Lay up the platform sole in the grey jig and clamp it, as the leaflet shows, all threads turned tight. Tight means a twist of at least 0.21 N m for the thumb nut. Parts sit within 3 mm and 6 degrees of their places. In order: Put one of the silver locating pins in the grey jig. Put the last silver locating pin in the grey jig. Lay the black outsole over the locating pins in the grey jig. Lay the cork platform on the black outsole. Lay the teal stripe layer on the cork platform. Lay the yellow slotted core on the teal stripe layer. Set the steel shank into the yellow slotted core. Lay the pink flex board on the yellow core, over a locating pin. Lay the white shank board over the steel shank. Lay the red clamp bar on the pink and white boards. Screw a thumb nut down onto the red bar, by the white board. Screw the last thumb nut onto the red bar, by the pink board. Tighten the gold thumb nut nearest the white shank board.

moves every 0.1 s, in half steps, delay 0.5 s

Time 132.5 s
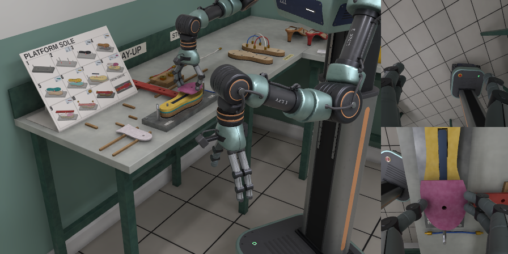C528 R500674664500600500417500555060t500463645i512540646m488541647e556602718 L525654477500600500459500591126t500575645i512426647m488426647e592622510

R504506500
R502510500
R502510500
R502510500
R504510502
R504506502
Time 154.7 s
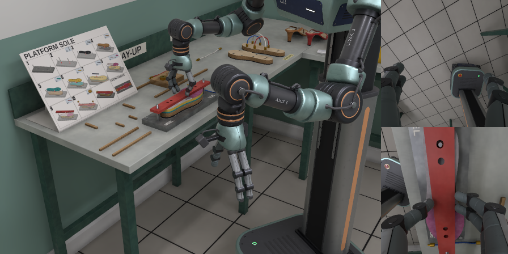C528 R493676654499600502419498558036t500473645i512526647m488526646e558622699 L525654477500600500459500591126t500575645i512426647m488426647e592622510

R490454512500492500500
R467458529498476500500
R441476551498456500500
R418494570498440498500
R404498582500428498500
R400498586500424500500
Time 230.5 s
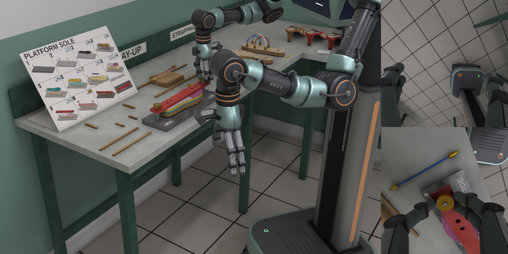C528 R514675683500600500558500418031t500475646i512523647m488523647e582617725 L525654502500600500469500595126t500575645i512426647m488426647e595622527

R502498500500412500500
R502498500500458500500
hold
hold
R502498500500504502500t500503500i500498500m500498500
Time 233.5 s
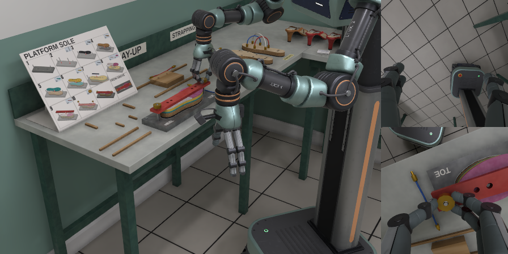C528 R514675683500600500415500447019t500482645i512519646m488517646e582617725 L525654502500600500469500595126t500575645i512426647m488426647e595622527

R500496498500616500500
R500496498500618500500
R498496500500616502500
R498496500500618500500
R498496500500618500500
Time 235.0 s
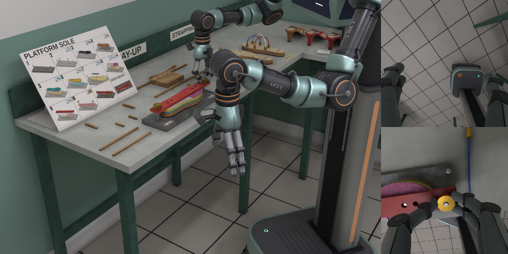C528 R513675683501600500567499574020t500482645i512518646m488519647e582618723 L525654502500600500469500595126t500575645i512426647m488426647e595622527

Rt500498500i500502500m500502500
Rt500498500i500504500m500503500
Rt500497500i500504500m500504500
Rt500494500i500506500m500505500
hold
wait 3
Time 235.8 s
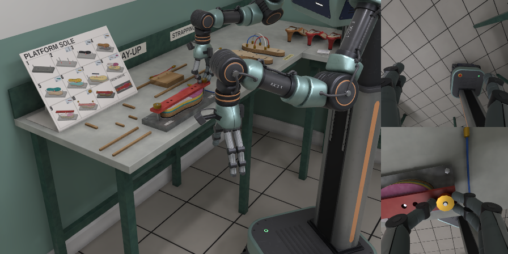C528 R514675683501600500568499574026t500478646i512521647m488522647e582618724 L525654502500600500469500595126t500575645i512426647m488426647e595622527

R502498500500496500500
R502498500500486500500
R502498500500448502500
R504498500500408502500
R504498500500384500500
R504498500500382500500
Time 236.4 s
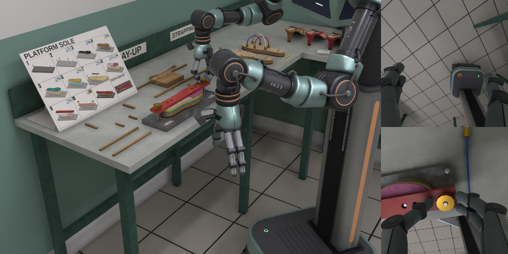C528 R514675683501600500568499574036t500472646i512526647m488526647e582618724 L525654502500600500469500595126t500575645i512426647m488426647e595622527

R502498500500378500500
R504498500500378500500
R504498500500380500500
R504498502500378500500
R502498502500380500500
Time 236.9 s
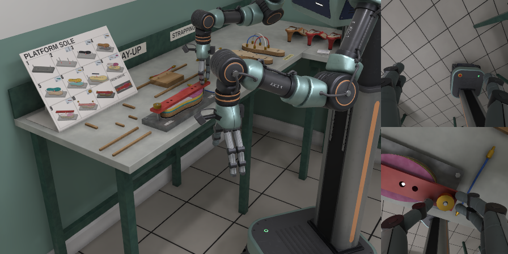C528 R514675683501600500509500600037t500472646i512526647m488526647e582618723 L525654502500600500469500595126t500575645i512426647m488426647e595622527

R502498502500380500500
R502498502500378500500
R502498502500380500500
R502498502500380500500
R502498502500388500500
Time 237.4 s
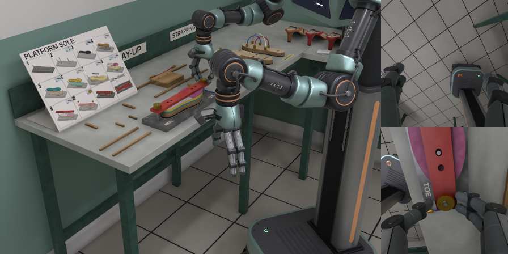C528 R514675683500600501417500557037t500472646i512526647m488526647e582618724 L525654502500600500469500595126t500575645i512426647m488426647e595622527

R502498500500424500500
hold
R502498500
R502498500500500500500
hold
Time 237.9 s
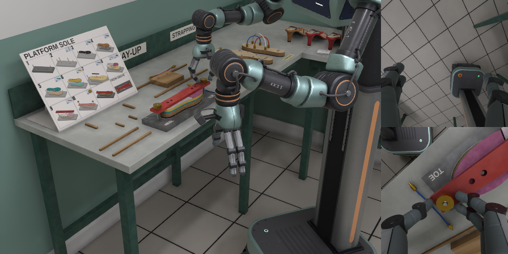C528 R514675683500600501410500456037t500472646i512526647m488526647e582617724 L525654502500600500469500595126t500575645i512426647m488426647e595622527

hold
R502498500500502500500t500505500i500496500m500495500
R502498500500506500500t500506500i500495500m500494500
R502498500500506500500t500506500i500495500m500494500
R502498500500506500500t500506500i500495500m500494500
R502498500500512500500t500506500i500495500m500494500
R504498500500522500500t500501499i500495500m500499499
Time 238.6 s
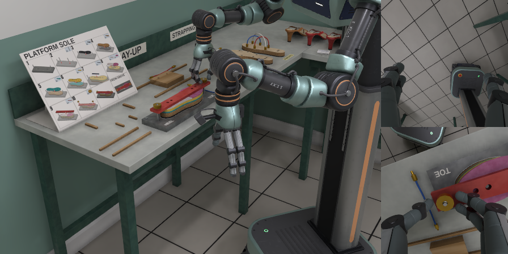C528 R514675683500600500422500437036t500472646i512526647m488526647e582617725 L525654502500600500469500595126t500575645i512426647m488426647e595622527

R504498500500552500500i500495500m500499499
R502500500500582500500t500507498i500497499m500494498
R502498500500598500500t500515495i500493497m500488496
R502498502500602502500t500521492i500489495m500483494
R500498502500602502500t500522490i500486494m500481493
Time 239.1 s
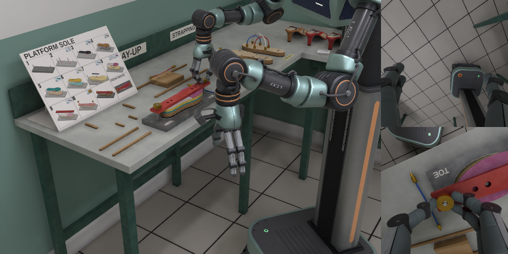C528 R514675683500600500418500443022t500480646i512519647m488519648e582617725 L525654502500600500469500595126t500575645i512426647m488426647e595622527

R502498504502604500500t500521491m500480493
R502498504502604498500i500490496m500478492
R502498504500600500500
R502498504500578500500
R504498504500556500500
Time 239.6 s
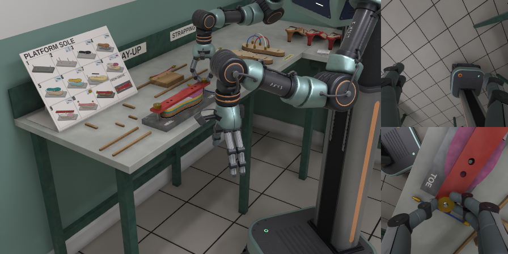C528 R514675682500600500401500514018t500482645i512515646m488520647e582617724 L525654501500600500469500595126t500575645i512426647m488426647e595622527

R504498502500482500500
hold
hold
hold
hold
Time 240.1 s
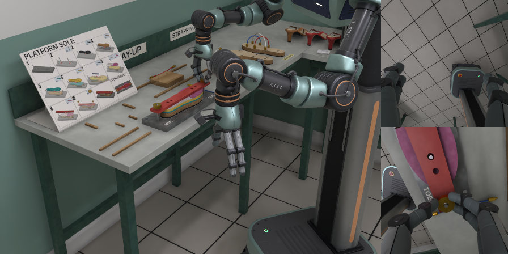C528 R514675682500600500439500579018t500482645i512514645m488520647e582618723 L525654502500600500469500595126t500575645i512426647m488426647e595622527

Rt500512496i500493498m500487496
R504494502t500502500i500499500m500498500
R504490500t500499500i500501500m500501500
R504484500t500498500i500502500m500502500
R502474500t500497499i500503499m500503499
R502468500t500494499i500506499m500505499
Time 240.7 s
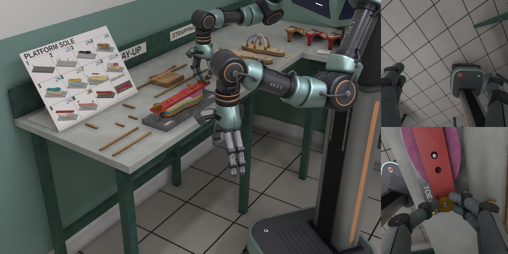C528 R514675682500600500430500572018t500482645i512515645m488520647e582618723 L525654502500600500469500595126t500575645i512426647m488426647e595622527

R500474498500494500500t500493499i500507500m500504499
R494482492500484500500t500495500i500506501
R485490478500460500500
R475494465500436500500i500502501
R469498455500416500500
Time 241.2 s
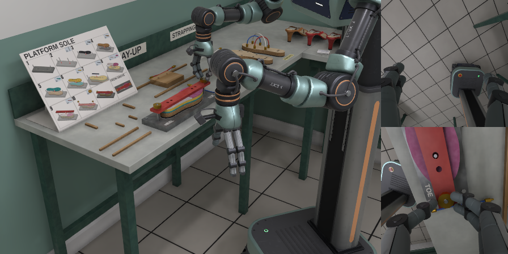C528 R514671682500600500430500571025t500479645i512518646m488523647e581617725 L525654502500600500469500595126t500575645i512426647m488426647e595622527

R465498451500404500500
R463498447500400500500
R463498449500400502500
R465498449500400502500m500499500
R463498449500398500500
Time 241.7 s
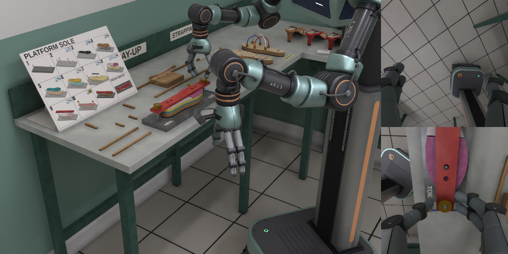C528 R510668677500600500411500545036t500473645i512525646m488527647e578621719 L525654502500600500469500595126t500575645i512426647m488426647e595622527

R463498449500400500500
R463498449500400502500
R463498449500400502500
R465498451500402500500
R465498451500400500500
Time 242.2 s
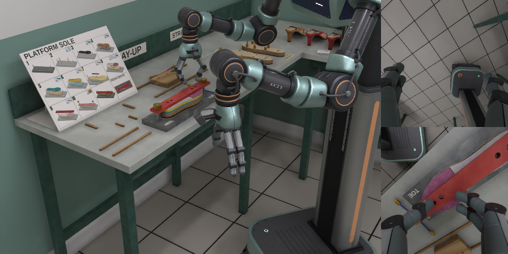C528 R501668664500600500409500460036t500473645i512525647m488526647e572631696 L525654502500600500469500595126t500575645i512426647m488426647e595622527

R463498449500400502500
R463498449500400502500
R463498449500400500500
R463498451500400500500
R463498449498400500500
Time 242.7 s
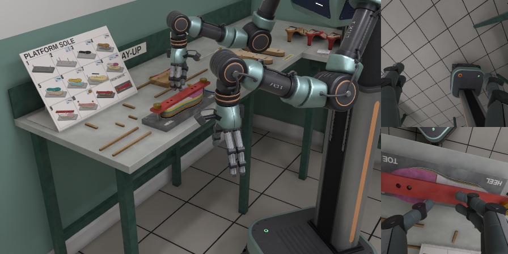C528 R491668650501600500473500404035t500473645i512525647m488526647e564632677 L525654502500600500469500595126t500575645i512426647m488426647e595622527

R463498449498398502500
R463498451500402502500
R467496453500408502500
R471496461500420500500
R481498472500442500500
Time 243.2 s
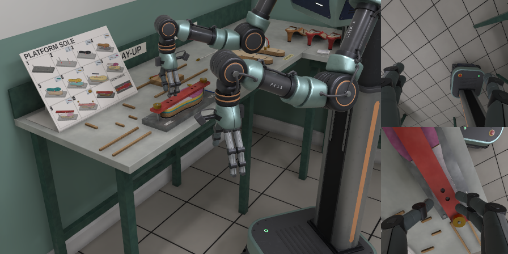C528 R481669637501600500557500418035t500473645i512525647m488526647e555628663 L525654501500600500469500595126t500575645i512426647m488426647e595622527

R490498488500468500500
R498498496498486502500
hold
hold
hold
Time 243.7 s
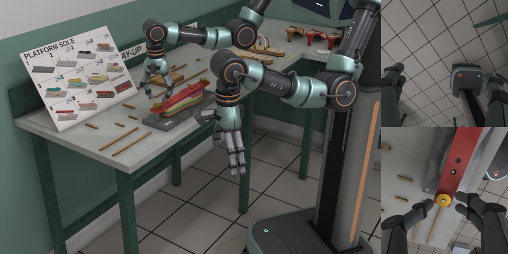C528 R472668625501600500598499482035t500473645i512525647m488526647e547621653 L525654501500600500469500595126t500575645i512426647m488426647e595622527

hold
hold
hold
R502500504
hold
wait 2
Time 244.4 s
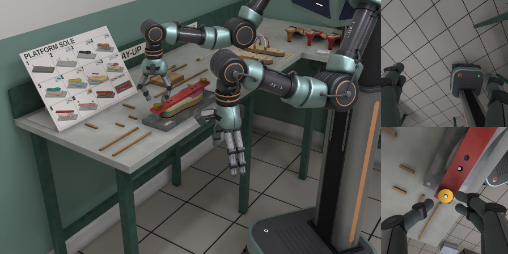C528 R471668624500600500600500492035t500473645i512525647m488526647e546620651 L525654501500600500469500595126t500575645i512426647m488426647e596622527

R502506502t500501500i500498500m500498500
R504512502502498500500t500506499i500495499m500495499
R504518502t500502500i500498500m500498500
R504520502t500507499i500494499m500495499
R502520502t500498501i500501501m500501501
R502518502i500502500
R502510502
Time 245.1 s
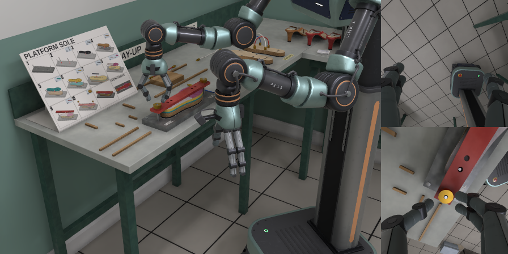C528 R471669624500600500600500492035t500473645i512525647m488525647e546620652 L525654501500600500469500595126t500575645i512426647m488426647e595622527

Ri500502500m500501500
hold
hold
R502498500498502500500t500505500i500495500m500494500
R502498500498504500500
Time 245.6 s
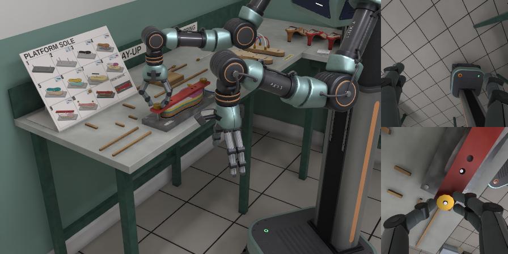C528 R471674624500600501600500493029t500476645i512522647m488523647e546621652 L525654501500600500469500595126t500575645i512426647m488426647e595622527

R502498502498506500500t500506500i500495500
R502498502500506500500t500501500i500495500
R502498502500510500500i500495500m500499499
R502498502500522500500t500505498i500498499m500496498
R502498502500556500500t500513496i500494498m500490497
R500498502500590500500t500517494i500491496m500487496
R502496502500606500500
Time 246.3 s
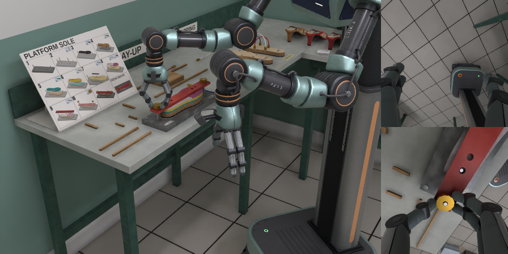C528 R471675624500600500600500490024t500479646i512520647m488519647e546621652 L525654501500600500469500595126t500575645i512426647m488426647e595622527

R504496502500610500500t500515494i500490496m500487496
R504496502500614500500t500517493i500488496m500485495
R502496502500612502500t500519492i500487495m500483494
R502496502500612502500t500520491i500486495
R502496500500608500500
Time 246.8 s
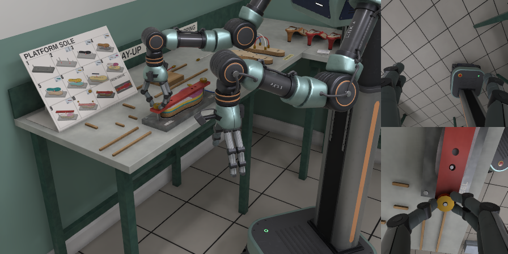C528 R471675624500600500589500454019t500481645i512517646m488518647e546621652 L525654501500600500469500595126t500575645i512426647m488426647e595622527

R502496500500584500500
R502496500500558500500
R502496502500542502500
R502496502500538500500
R502496502500538500500
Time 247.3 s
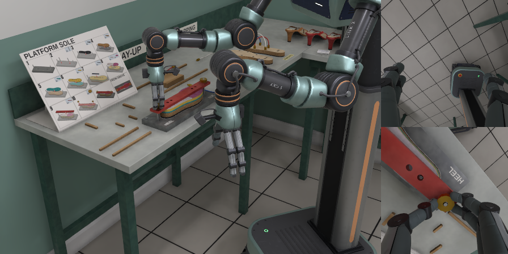C528 R472675624500600500511500401018t500482645i512517646m488518647e547621652 L525654501500600500469500595126t500575645i512426647m488426647e596622527

R502496502500538500500
R502496502500538500500
R502496502500538500500
R502496502500538500500
R502496502500538502500
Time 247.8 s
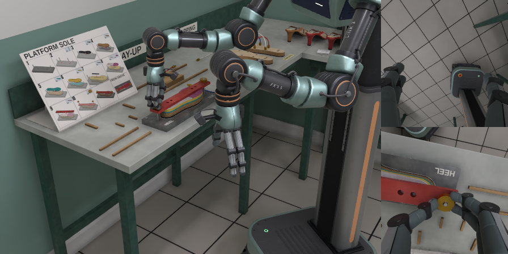C528 R472675624500600500460500408018t500482645i512517646m488518647e547621652 L525654501500600500469500595126t500575645i512426647m488426647e596622527

R502496502500538502500
R502496502500544500500
R502496500500566500500
R502496500500590500500
R502496500500582500500
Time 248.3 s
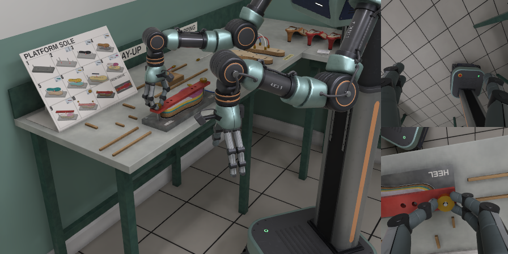C528 R472675624500600500432500427018t500482645i512517646m488518647e547621652 L525654501500600500469500595126t500575645i512426647m488426647e596622527

R502496502498556500500
R502496502498542500500
R502496502500540500500
R502496502500538500500
R502496504500538500500
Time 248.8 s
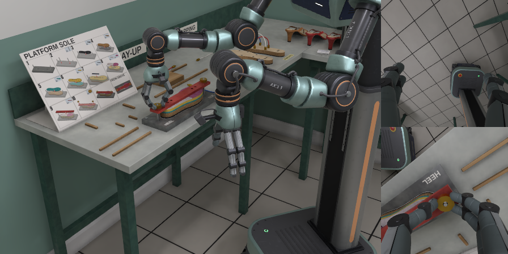C528 R472675624500600501405500469018t500482645i512516646m488518647e547621652 L525654501500600500469500595126t500575645i512426647m488426647e596622527

R502498502500494500500
Ri500489495m500480492
hold
hold
hold
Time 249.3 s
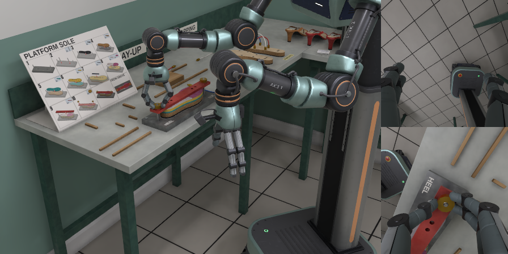C528 R472675623500600500400500509018t500482645i512516646m488519647e547621652 L525654501500600500469500595126t500575645i512426647m488426647e596622527

R502496504t500515494i500491497m500485495
R502494504t500505498i500497499m500495498
R502490504t500499500i500501500m500501500
R502484504t500498500i500502500m500502500
R502476504t500497500i500503500m500503500
R502470502t500497500i500503500m500504500
